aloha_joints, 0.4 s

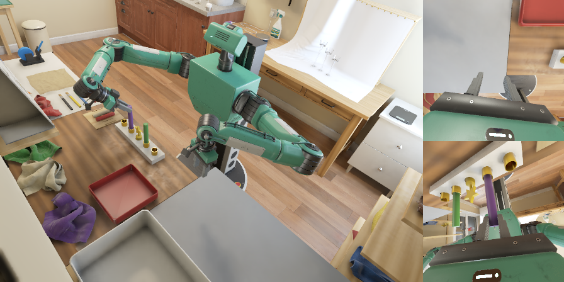R joints 104 34 -99 82 -31 108 -105, 521 -145 974, -72 25 -64, -33 -94 1, 20. L joints 115 63 -95 112 107 -101 40, 502 333 973, 1 0 -100, -17 -99 0, 48. Torso joints 464. Base. Camera 1012 760 1727, -58 -46 -67, -71 69 14
[2.003, 1.103, -1.662, 1.959, 1.859, -1.761, 0.706, 0.44, 1.819, 0.593, -1.736, 1.439, -0.537, 1.880, -1.835, 0.18, 0.464, 0.000, 0.000, 0.000]

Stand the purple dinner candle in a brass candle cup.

[2.003, 1.102, -1.662, 1.957, 1.859, -1.761, 0.705, 0.44, 1.805, 0.595, -1.739, 1.447, -0.550, 1.869, -1.840, 0.12, 0.463, 0.000, 0.000, 0.000]
